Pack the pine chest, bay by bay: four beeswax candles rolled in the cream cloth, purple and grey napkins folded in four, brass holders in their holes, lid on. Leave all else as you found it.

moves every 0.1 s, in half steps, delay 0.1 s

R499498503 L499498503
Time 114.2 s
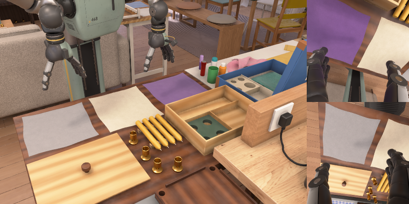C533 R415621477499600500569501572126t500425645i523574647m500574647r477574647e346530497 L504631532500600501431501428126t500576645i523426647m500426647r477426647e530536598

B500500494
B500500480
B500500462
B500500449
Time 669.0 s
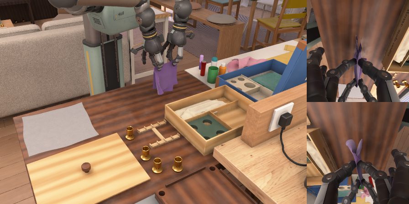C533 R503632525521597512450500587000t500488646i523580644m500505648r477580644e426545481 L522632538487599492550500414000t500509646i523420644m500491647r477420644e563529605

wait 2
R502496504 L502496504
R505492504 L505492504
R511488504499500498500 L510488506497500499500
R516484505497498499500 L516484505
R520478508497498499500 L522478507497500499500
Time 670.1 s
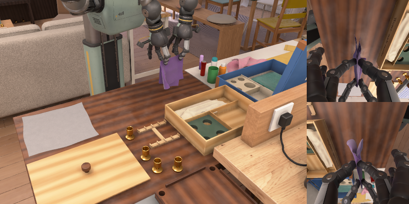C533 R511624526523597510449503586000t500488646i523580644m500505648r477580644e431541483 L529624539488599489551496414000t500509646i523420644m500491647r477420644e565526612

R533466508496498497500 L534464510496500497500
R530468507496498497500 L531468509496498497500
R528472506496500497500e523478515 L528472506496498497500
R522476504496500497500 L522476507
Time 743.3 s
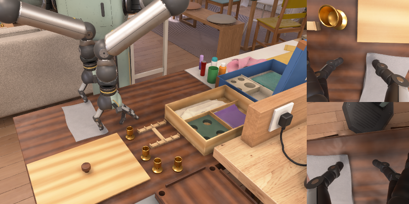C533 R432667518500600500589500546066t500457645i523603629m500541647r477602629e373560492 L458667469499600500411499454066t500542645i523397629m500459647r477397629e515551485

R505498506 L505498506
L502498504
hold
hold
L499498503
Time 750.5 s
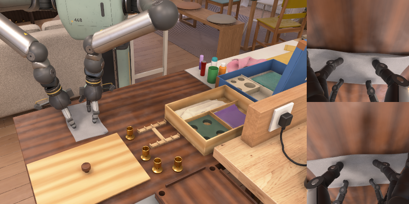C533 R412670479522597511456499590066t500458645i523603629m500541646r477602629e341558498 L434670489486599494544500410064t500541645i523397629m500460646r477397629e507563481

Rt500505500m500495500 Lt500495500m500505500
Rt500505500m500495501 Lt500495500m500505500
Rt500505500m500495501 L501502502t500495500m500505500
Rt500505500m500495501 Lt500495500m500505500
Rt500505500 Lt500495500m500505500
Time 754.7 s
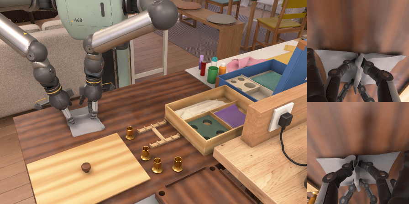C533 R413669479523597510456501590001t500489646i523597633m500507647r477597633e340558499 L434670489486599493544499410000t500512646i523405636m500494647r477406636e507562481

Ri500493505r500493505 Lr500505503
Ri500494504r500493504 Li500504502r500507504
Rr500493504 Li500505503r500506503
Ri500496502r500493504 Li500505503
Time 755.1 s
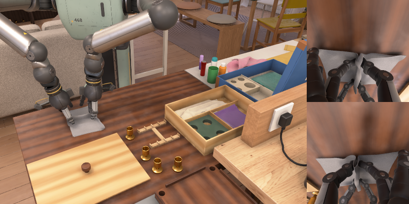C533 R413669479523597510456501590001t500489646i523590639m500507647r477590639e340558499 L434670489486599493544499410000t500512646i523412640m500494647r477413641e507562481

Ri500496502r500493504 Li500505503r500504502
Ri500496502r500493504 Lr500504502
Ri500495503 Li500502501r500504502
Ri500495502
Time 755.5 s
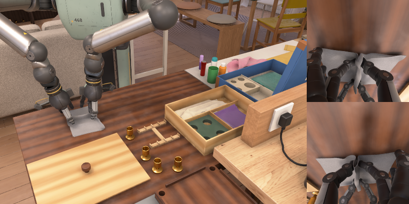C533 R413669479523597510456501590001t500489646i523585642m500507647r477582643e340558499 L434670489486599493544499410000t500512646i523417643m500494647r477419644e507562481

Ri500496502 Lr500502501
Rr500499500 Li500501500
Ri500496502
Rr500499500 Li500501500
Ri500497501 Li500503501
Ri500497501
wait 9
R497504504 L499502503
R497502504 L499500503
R497496504 L499494503
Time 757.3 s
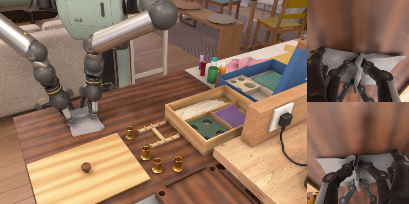C533 R413669479522597511456500590001t500489646i523579644m500507647r477577645e340558499 L434670489486599493544500410000t500512646i523422645m500494647r477422645e507562481

R499488503 L501486502
R499480503 L501478502
R499474503t500512495i500499501m500484493 L500474504t500487495i500501501m500517492
R499468503t500509497m500489496 L500468504t500490496m500512495
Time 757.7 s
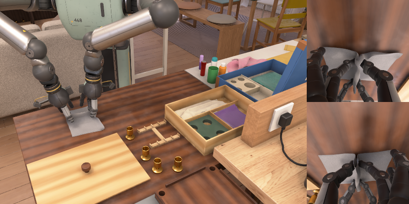C533 R412666479522597511456500590000t500489646i523578645m500507647r477577645e340556499 L434666489486599493544500410000t500511646i523422645m500494647r477422645e507561482

R501464502i500501500r500501499 L501464502i500499500r500499499
R501462502i500501499m500488495r500502499 L501462502i500499499
R499462503i500502499 L499462503i500498499r500498499
R499462503 L499460503e504470507
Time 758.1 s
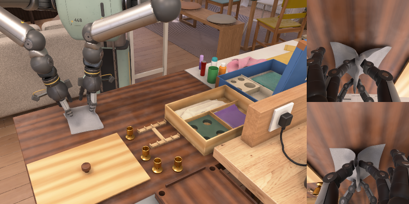C533 R412659479522597511456500590001t500489646i523578645m500508647r477578645e338552501 L434659489486599493544500410000t500511646i523422645m500494648r477422645e509556483

R501460502r500501500 L501460502e506470508
R501458502 L501460502e506472508
R501460502r500501500 L501460502
R501462502 L501462502
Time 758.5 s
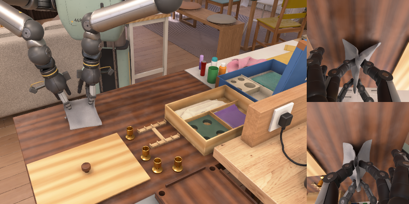C533 R412650479522597511456500590001t500489646i523580644m500508647r477580644e337547503 L434650489486599493544500410000t500511646i523420644m500494648r477420644e510549485

R502462499e502476508 L503462501
R504460498e506472508 L504460500
R506462499498500501500 L506462499497500499500
R509462500 L506462499
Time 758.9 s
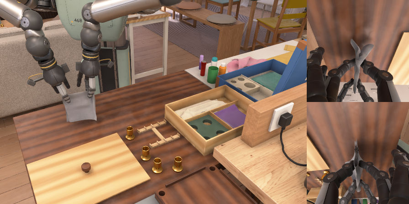C533 R413643479522597511456500590001t500489646i523580644m500508647r477581644e337541505 L434643488486599493544500410000t500511646i523420644m500494648r477420644e512544487

R509464500 L509462500
R510462497499500498500 L511462499499500498500
R512464496497500499500 L513464498
R510462497497500499500 L512462496497500499500
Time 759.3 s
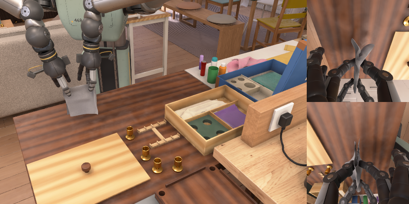C533 R415634478523597509456502590001t500489646i523580644m500508647r477581644e337537506 L437634488487599492544498410000t500511646i523420644m500494648r477420644e515539489

R511462499497500499500 L513462498
R513464498497500499500 L511464499497500499500
R513466498497500499500 L510466497496500497500e507476514
R510470497 L510468497e507478514
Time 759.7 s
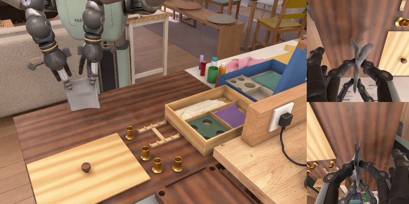C533 R417627477523597508456503590001t500489646i523580644m500508647r477581644e338533508 L439627487487599490544497410000t500511646i523420644m500494648r477420644e519535493

R506474499499500498500 L509472500e508486512
R504478500 L506478499
R504482500 L504484500
R503488501498500501500 L503490501
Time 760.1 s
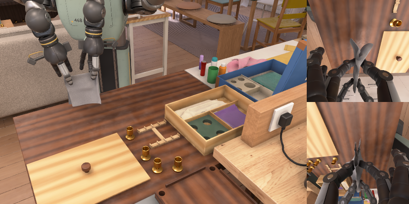C533 R419621476524597507456505590001t500489646i523580644m500508647r477581644e339530509 L441620486488599489544495410000t500511646i523420644m500494648r477420644e520531495

R503494501 L501492502497500499500
R501496502
hold
hold
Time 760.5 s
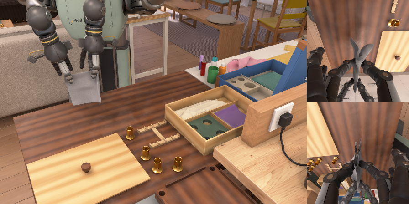C533 R420619476524597506457505590001t500489646i523580644m500508647r477581644e340530509 L441619486488599488544494410000t500511646i523420644m500494648r477420644e521530496

L501500502
hold
hold
hold
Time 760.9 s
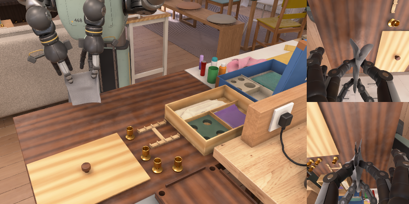C533 R420619476524597506456505590001t500489646i523580644m500508647r477581644e340530509 L441619486488599488544494410000t500511646i523420644m500494648r477420644e521530496

L502500504
hold
hold
hold
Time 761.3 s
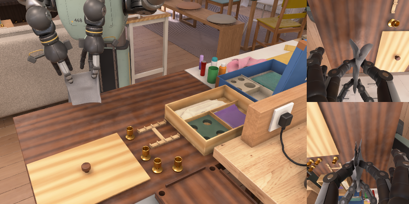C533 R420619476524597506456505590001t500489646i523580644m500508647r477581644e340530509 L441620486488599488544494410000t500511646i523420644m500494648r477420644e521530496

B500500502
B500501510
B501503521
B502504532
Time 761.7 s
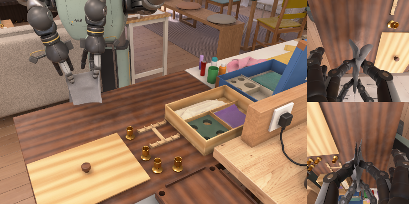C533 R422619476524597507455505589001t500489646i523580644m500508647r477581644e341530508 L443620486489599488545494411000t500511646i523420644m500494648r477420644e522530497

B502505542
B502506553
B502507561
B502508568
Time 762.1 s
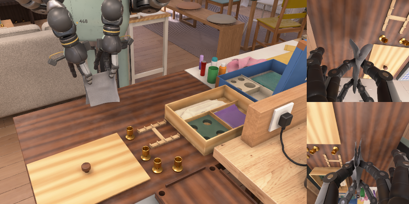C533 R440619474523597510443505582001t500489646i523580644m500508647r477581644e353530496 L460620487491599486557494418000t500511646i523420644m500494648r477420644e535530508

B503509573
B503509576
B503509578
B503509576
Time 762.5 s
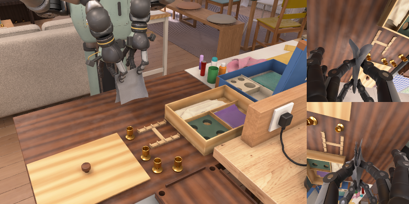C533 R470619478520597515426505567001t500489646i523580644m500508647r477581644e379530480 L486620495494599485574494433000t500511646i523420644m500494648r477420644e554530531

R497498504 B503509576
B502509573
Rr500499500 B502508568
B502507561
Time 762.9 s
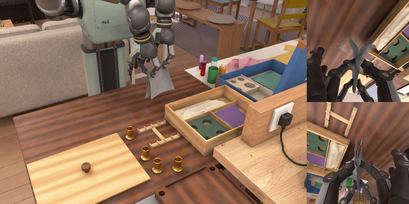C533 R498619488516597519413505548001t500489646i523580644m500508647r477581644e410530469 L510620508497599484587494452000t500511646i523420644m500494648r477420644e568530559

B502506554
Rr500501500 B502506545
B502504536
B501503525
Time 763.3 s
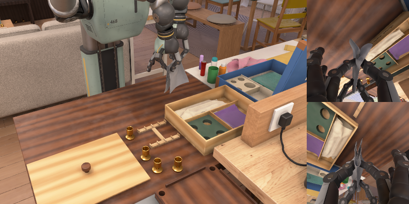C533 R516619498513597521406505534001t500489646i523580644m500508647r477580644e433530466 L525620521500599483594494466000t500511646i523420644m500494648r477420644e574530581

B500502514
hold
hold
hold
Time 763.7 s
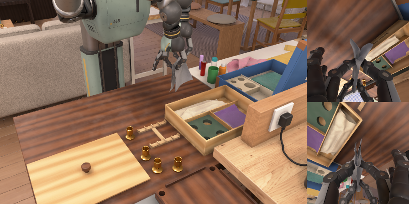C533 R520619501512597521405505531001t500489646i523580644m500508647r477581644e440530466 L528620524500599483595494469000t500511646i523420644m500493648r477420644e575530588

hold
hold
L499498503
hold
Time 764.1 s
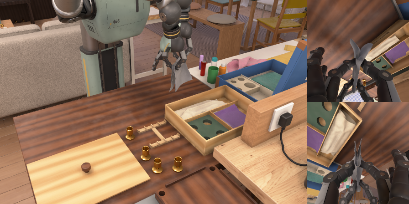C533 R520619501512597522405505531001t500489646i523580644m500508647r477581644e440530466 L528620524501599483595494469000t500511646i523420644m500493648r477420644e575530588

hold
hold
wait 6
R501498502 L500498500
R504500500499502498500 L504498498500502500500
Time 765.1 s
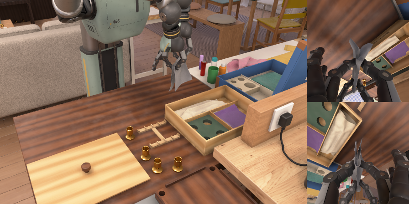C533 R520619501512597522405505531001t500489646i523580644m500508647r477581644e440530466 L528619524501599483595494469000t500511646i523420644m500493648r477420644e575530588

R508500498499504498500 L512500496500504500500
R511498499499506498500 L518500495500506500500
R516498496499508498500 L523498493499508498500
R521500494499510498500 L528498493498510496500
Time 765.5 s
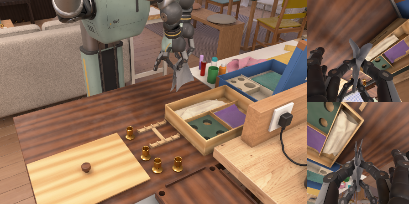C533 R522620501514597521406506534001t500489646i523580644m500508647r477581644e441530466 L530620523500599484594494466000t500511646i523420644m500494648r477420644e576531589

R526500494499512498500 L535498489498512496500
R528500493498514496500 L540500486498514496500
R532500493497516495500 L545500486498516496500
R532498493497516495500 L545500486498516496500
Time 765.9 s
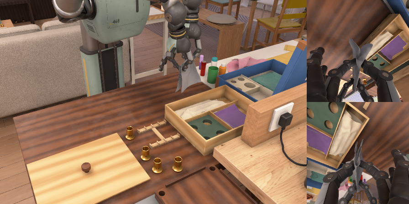C533 R528620499517597518409508542001t500489646i523580644m500508647r477581644e444531467 L538620520500598483590492458000t500511646i523420644m500494648r477420644e578533592

R532498493498516496500 L544498485498516496500
R532498493498516496500 L542498485497516495500
R532500493498516496500 L544498485497516495500e505504509
R532500493498516496500 L544500485498514496500e504502507
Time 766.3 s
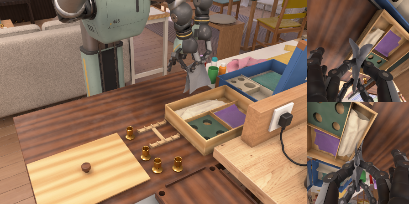C533 R535620497521597515416511553001t500489646i523580644m500508647r477581644e449532469 L548620516501598481584489447000t500511646i523420644m500493648r477420644e580535595

R532498493497516495500 L544500485496514497500e503502505
R532498493497516495500 L543498483495516496500e503504505
R532500493498516496500 L542498485497516495500
R532500493498516496500 L544498485498516496500
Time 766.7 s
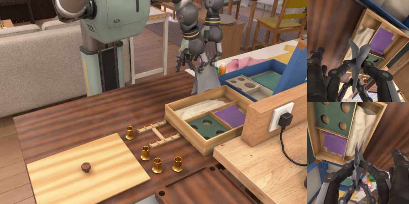C533 R543620495526596510423514562001t500489646i523580644m500508647r477581644e453533470 L558620513501598479577486438000t500511646i523420644m500493648r477420644e580535597

R532498493496516497500 L543498483496516497500
R532500493496516497500 L543500483496514497500
R532502493496514497500 L541502484496514497500
R531502491495514496500 L538502483496514497500
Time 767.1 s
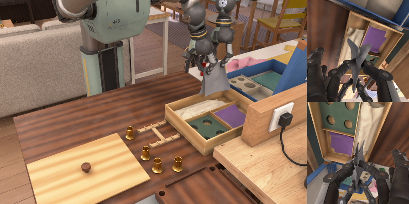C533 R551620493528596505431516571001t500489646i523580644m500508647r477581644e459535474 L569620509500597477569484429000t500511646i523420644m500493648r477420644e581537597

R528504488495512496500 L536504482495512496500
R526508489498512496500 L533506481497510495500
R525510487498510496500 L530510480498510496500
R523512484496508497500 L528512479496508497500
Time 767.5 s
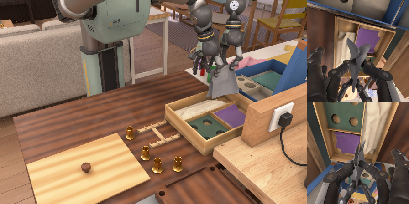C533 R558622491530595501438519576001t500489646i523580644m500508647r477581644e464537477 L576621505499597475562481424000t500511646i523420644m500493648r477420644e581538596

R522514482496508497500 L525516478495506496500
R521518485496506497500e522512513 L525516478495506496500
R520518483495506496500 L523518479496506497500
R520518483495506496500t500509496m500487494 L522518477496506497500
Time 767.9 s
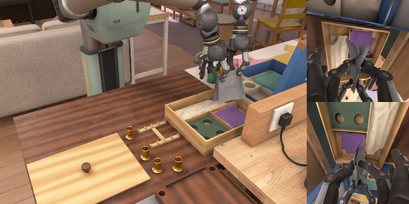C533 R564626487532595496444522580001t500489646i523580644m500508647r477581644e469539479 L584625500500596473556478420000t500511646i523420644m500493648r477420644e582541593

R518518482496506497500t500508496i500499500m500488495 L522518477496506497500
R518518482496506497500 L522518477496504497500
R518518482496504497500 L520518481496504497500
R516516483496504497500i500501500 L519516479494504496500
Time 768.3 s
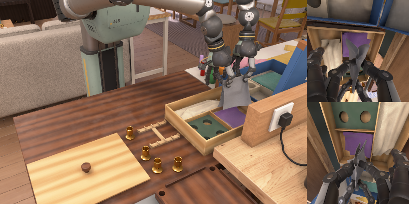C533 R569630483533594492448525581001t500489646i523579644m500507647r477581644e473543481 L589630495500596471552475419000t500511646i523420644m500493648r477420644e582544589

R514516484495504496500 L517516480e497512481
R513516482495502496500 L513514482496502497500e495506480
R511514481496502497500 L511514481496502497500
R509512482496502497500 L511514481495502496500
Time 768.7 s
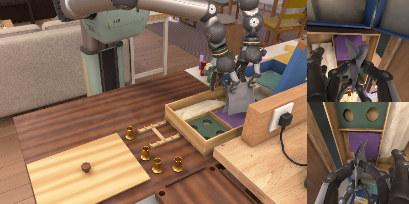C533 R573634479535593489450529582001t500489646i523580644m500507647r477581644e475546483 L594634490501595468550472418000t500511646i523420644m500493648r477420644e581546586

R508512485496500497500 L509512482
R507512483496500497500 L507510483496500497500
R506508481496500497500 L507508483
R506506481496500497500 L507506483496500497500
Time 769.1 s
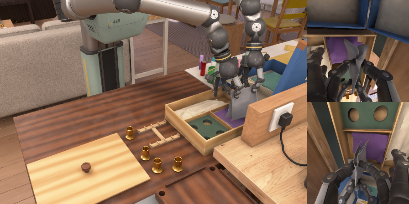C533 R576637475536592486451531581001t500489646i523580644m500507647r477581644e477549483 L596637486503594466549469418000t500511646i523420644m500493648r477420644e581548583

R507504483 L507504483
R508504485497500499500 L507502483497500499500
R506502486 L508500485497500499500
R505500484497500499500 L506500486497500499500
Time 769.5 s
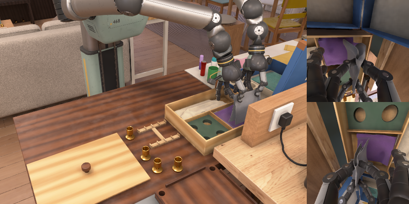C533 R578639471537592485451533581001t500489646i523580644m500507647r477581644e479551485 L599639482503593464548467419000t500511646i523420644m500493648r477420644e580550580

R504498482 L505500484
R505500484499500498500 L505500484499500498500
R504500487499500498500 L506500486498500496500
R504500489 L505498488
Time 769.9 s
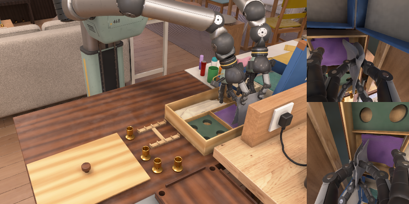C533 R580639467538591484451535580001t500489646i523580644m500507647r477581644e480553486 L601639479504593463548466419000t500511646i523420644m500493648r477420644e579551576

R503498492499500498500 L503498492
R501498493 L501498493
R499498494
L499498498
